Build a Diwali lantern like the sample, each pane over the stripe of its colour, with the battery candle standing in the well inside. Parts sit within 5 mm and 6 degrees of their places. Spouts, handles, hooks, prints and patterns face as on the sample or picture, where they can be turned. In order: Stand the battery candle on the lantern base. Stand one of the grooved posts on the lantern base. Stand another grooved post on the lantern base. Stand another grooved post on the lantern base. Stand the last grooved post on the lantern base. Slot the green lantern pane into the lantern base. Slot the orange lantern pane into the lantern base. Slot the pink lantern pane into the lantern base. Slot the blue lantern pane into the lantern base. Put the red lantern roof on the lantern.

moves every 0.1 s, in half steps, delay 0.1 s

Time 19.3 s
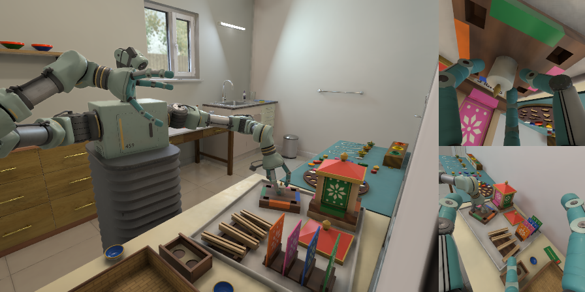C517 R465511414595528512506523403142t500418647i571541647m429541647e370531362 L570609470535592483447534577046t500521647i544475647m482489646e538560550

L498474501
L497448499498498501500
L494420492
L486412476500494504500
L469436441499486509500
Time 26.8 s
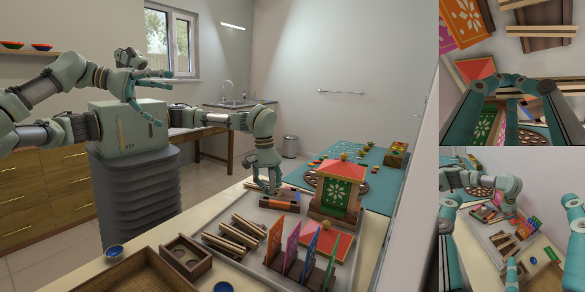C517 R465511414595528512506523403142t500418647i571541647m429541647e370531362 L547584419520597484409525533011t500505646i505497646m475486646e540543499

L542464574472482460500
Re502504499 L543472573472482460500e516520591
R498498501 L543474571472484460500e510528587
L543476571474482459500
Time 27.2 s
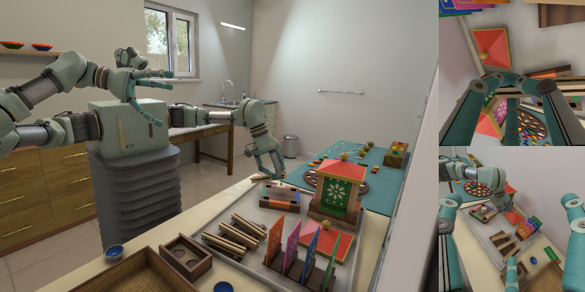C517 R465511414595528512506523403142t500418647i571541647m429541647e370531362 L555577430543586473415548519011t500505646i505497646m475486646e543545515

L541474572474482459500
L541476572474482459500
L541474572473484457500
L543476571473484457500
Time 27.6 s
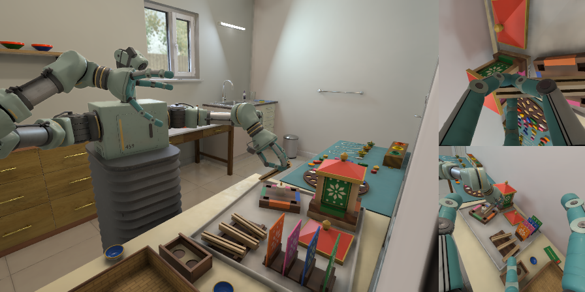C517 R465511414595528512506523403142t500418647i571541647m429541647e370531362 L562573441564570467427568503011t500505646i505497646m475486646e543549528

L543476573473482457500
L543476571472482460500
L543476571472482460500
L542476569473484457500
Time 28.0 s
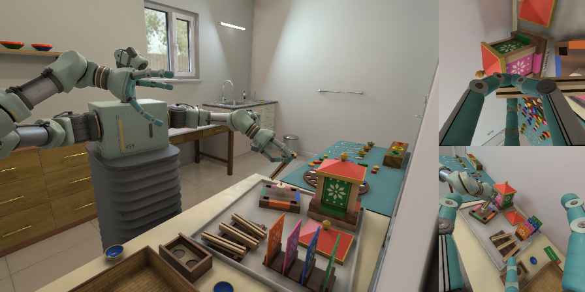C517 R465511414595528512506523403142t500418647i571541647m429541647e370531362 L570570452580548465445582485011t500505646i505497646m475486646e541553541

L544476568473484457500
L544480568473482457500
L545494570472482458500
L543516567474482459500
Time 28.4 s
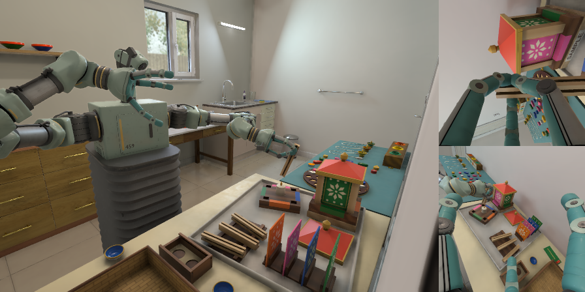C517 R465511414595528512506523403142t500418647i571541647m429541647e370531362 L578566463592523468467589468011t500505646i505497646m475486646e538556552

L534554555479486465500e483532533
L523586540486490476500e488538514
L511594521492496486500e493536499
L504580509
